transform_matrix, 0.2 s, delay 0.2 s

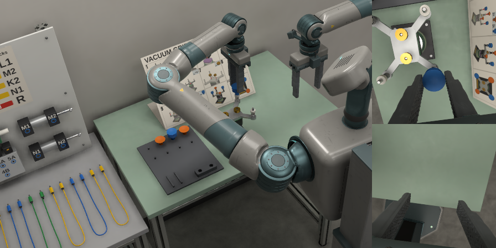R 446 -101 177, 0 0 -100, 9 -100 0, 84. L 576 116 190, 0 0 -100, 100 10 0, 39. Base. Camera -773 725 1355, 71 -21 -67, -37 -92 -11
right matrix: 0.996 0.085 -0.003 0.446 0.085 -0.996 0.002 -0.101 -0.003 -0.003 -1.000 0.177; gripper: 0.084
left matrix: -0.098 0.995 0.003 0.576 0.995 0.098 0.000 0.116 0.000 0.003 -1.000 0.190; gripper: 0.039
base: 0.000 0.000 0.000

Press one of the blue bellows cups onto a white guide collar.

right matrix: 0.996 0.086 -0.002 0.446 0.086 -0.996 0.001 -0.101 -0.002 -0.001 -1.000 0.178
left matrix: -0.098 0.995 0.002 0.576 0.995 0.098 0.000 0.116 0.000 0.002 -1.000 0.193; gripper: 0.054
